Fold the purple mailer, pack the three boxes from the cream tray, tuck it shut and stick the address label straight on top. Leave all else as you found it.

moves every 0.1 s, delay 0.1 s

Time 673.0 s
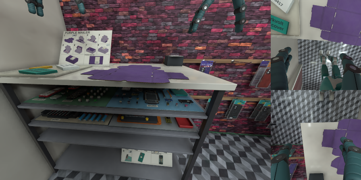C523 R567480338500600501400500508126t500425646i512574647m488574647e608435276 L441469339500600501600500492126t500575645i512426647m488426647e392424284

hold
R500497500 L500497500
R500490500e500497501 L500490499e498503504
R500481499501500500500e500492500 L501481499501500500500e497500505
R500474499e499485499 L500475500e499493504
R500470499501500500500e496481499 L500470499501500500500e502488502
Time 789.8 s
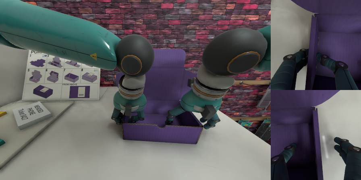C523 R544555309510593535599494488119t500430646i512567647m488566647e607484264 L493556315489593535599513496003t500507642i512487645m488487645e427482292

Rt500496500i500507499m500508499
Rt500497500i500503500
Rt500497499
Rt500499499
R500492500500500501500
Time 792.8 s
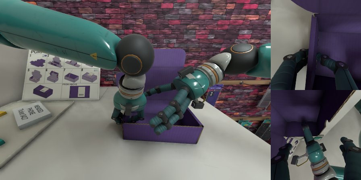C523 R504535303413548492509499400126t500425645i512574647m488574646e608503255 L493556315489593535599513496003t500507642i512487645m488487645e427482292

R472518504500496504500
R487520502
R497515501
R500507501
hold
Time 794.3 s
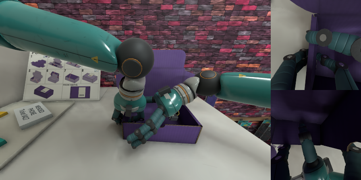C523 R497544305410542493513510401126t500422644i512574647m488574646e601513256 L493557316489593536599513496003t500507642i512487645m488487645e427483292

hold
Rt500506502
Rt500507503
R505515501t500512502i500492500m500492500 L497510500499500499500t500491496i500509497m500509497
R506505501t500516502i500488500m500487500 L497508500498500498500t500499500i500501500m500501500
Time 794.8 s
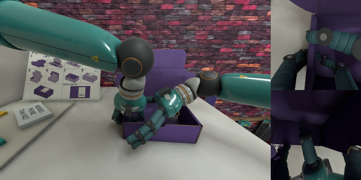C523 R497544305410542493513511401126t500423644i512572647m488571647e602512255 L493557316490593536599513496003t500507642i512487645m488487645e427483292

R510493501t500516502i500489500m500488500 L497506500498500497500t500501500i500499500m500499500
R519479499489501494500t500516502i500490499m500489499 L497504500499501497500t500502500i500498500m500498500
R531472496493504494500t500514502i500489500m500488500 L497500500500501497500t500503500i500497500m500496500
R540474495496506494500t500508500i500489500m500488500 L498498500500500497500t500510501i500492500m500492501
R547484494498507493500t500506500i500488500m500487500 L499497499499500497500t500523502i500484500m500483501
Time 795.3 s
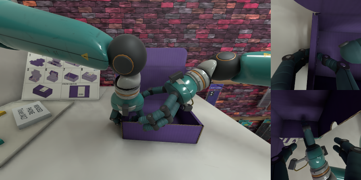C523 R509534303413549493508501400094t500441646i512553647m488551647e612501253 L492556315495594535600507495013t500513642i512483646m488482645e423482291

R549488494499506493500t500506500i500489500m500488500 L499498499499501497500t500521503i500485501
R547490495503502491500t500508500i500489500m500488500 L499489498498501496500
R542492497509495488500t500509500i500488500m500488500 L499469497496501495500
R535494499514488486500t500510500i500488500m500495500 L497452495492501494500i500498500
R528497501516483486500t500510500i500495500m500495500 L493448491487500493500
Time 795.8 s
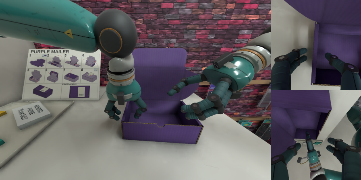C523 R533528300425566499512512401065t500453646i512536647m488534647e624487243 L492543313504596529600498493048t500533645i512468647m488468646e416475290

R522499502517481486500t500509500i500495500m500496500 L485456489486494494500i500499500e476474493
R519500502517481486500t500511500m500497500 L473468491489483497500
R518500501517481487500t500504499i500494499m500496499 L467480493492477501500
R517499501517480487500t500502500i500499500m500499500 L471490496496479503500
R517499501518480486500t500504500i500498500m500498500 L481497499498486503500
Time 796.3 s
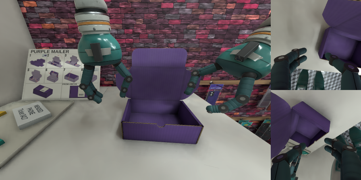C523 R544527301445583500551534421049t500464645i512530646m488530646e625480243 L479526309503599514598494521049t500534645i512467646m488468646e404465286

R518500501518481486500t500512498i500493499m500492499
R518500501517481487500t500501500i500500499m500499500 L498501500500498500500
R518500500517481487500t500499500i500503500m500503500
R518500500517481487500t500497501m500505501 L500502500
R517500500517481487500
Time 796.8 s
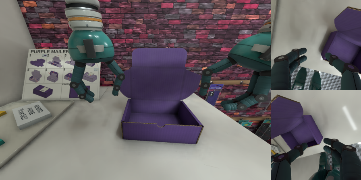C523 R555527301466593513583537458045t500468645i512530646m488530646e627474240 L477526309501599514596495527049t500534645i512467646m488468646e403465285

R517500501517481487500
R518500500517481487500e508488485
R517500500516483488500e507488484
R513500500513487491500
R508501500508492494500
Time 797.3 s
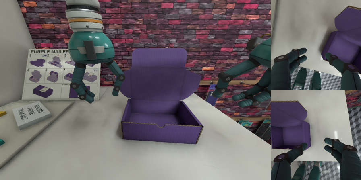C523 R564526302480592533597523496046t500468645i512531646m488531647e631469232 L477526309501599514596495527049t500534645i512467646m488468646e403465285

R504502500503496497500
hold
hold
L500500500
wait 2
R500502500 L500500499
R501502500
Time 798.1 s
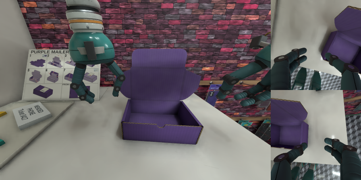C523 R565526302481592535598520500046t500468645i512531646m488531647e631469231 L477527309501599514596495527049t500534645i512467646m488468646e403465285

hold
hold
hold
Lt500498501i500500501m500500501
Lt500484504i500500504m500503504
Lt500461502i500513507m500514508
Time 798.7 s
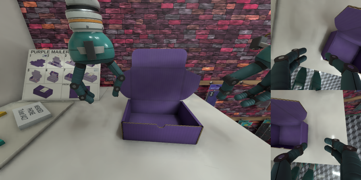C523 R565527302481592535598520500046t500468645i512531646m488531647e631469231 L477527308501599514596495527045t500530647i512467648m488468648e403465285

Lt500444492i500521507m500521508
Lt500443481i500522505m500515505
Lm500514501
Lm500510499
Li500511499
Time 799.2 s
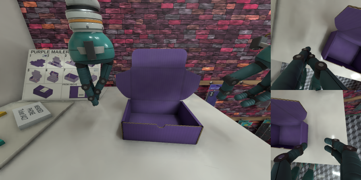C523 R565527302481592535598520500046t500468645i512531646m488531647e631469231 L477527308501599514596495527000t500479644i512477658m488477657e403465285

Lt500483487i500509499m500511499
Lt500513506i500511498m500507499
hold
Lt500515506
Lt500515505
